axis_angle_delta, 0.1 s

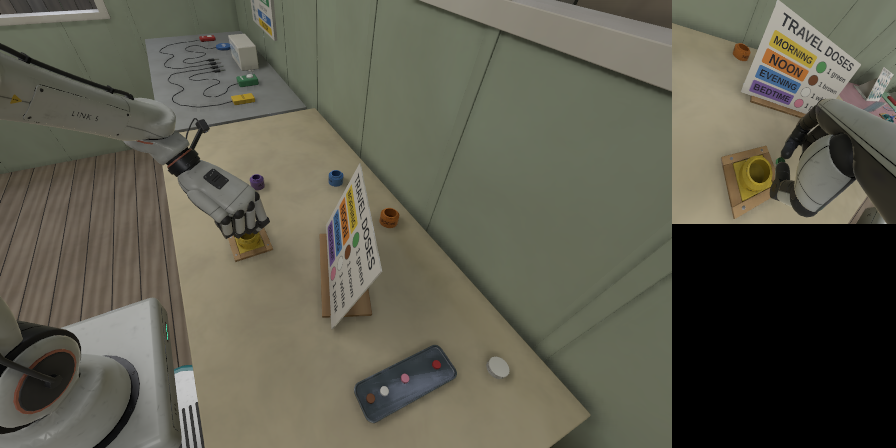R 403 241 74, 2 -1 -100, 68 -73 2, 0, tips 25 51 155, 26 80 157, 9 64 89, -14 61 80, -31 60 73. Base. Camera 368 -295 625, 32 61 -72, 90 -44 4

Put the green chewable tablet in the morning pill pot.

position: -0.5 1.6 -1.0; rotation: 0.35 0.40 -0.85 2.9; gripper: 0.0; thumb: 0.1 0.6 -0.2; index: 0.1 -0.6 -0.3; middle: 0.0 0.0 0.0; ring: 0.0 0.0 0.0; little: 0.0 -0.1 0.1
base: 0.0 0.0 0.0
